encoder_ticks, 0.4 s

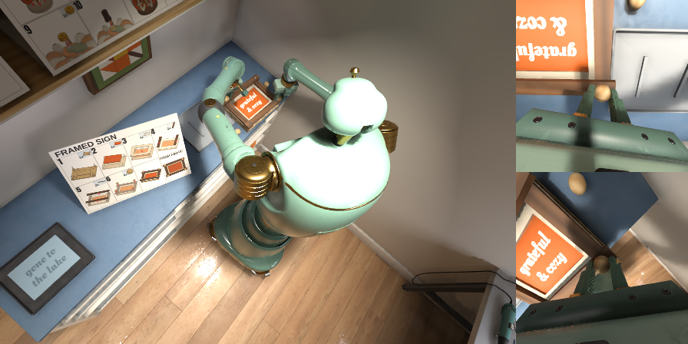R joints 52 26 -53 82 89 -118 87, 512 -188 836, -1 0 -100, -12 -99 1, 26. L joints 75 7 -86 51 100 -93 -94, 570 72 836, 0 0 -100, -23 97 0, 26. Torso joints 348. Base. Camera -138 515 1986, 25 -35 -90, -37 -89 24
2640,2345,1443,2979,3065,706,3041,26,2900,2126,1069,2625,3186,992,977,26,348,0,0,2048

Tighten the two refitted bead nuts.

2640,2348,1440,2985,3060,715,3548,0,2881,2125,1111,2631,3159,973,473,0,348,0,0,2048
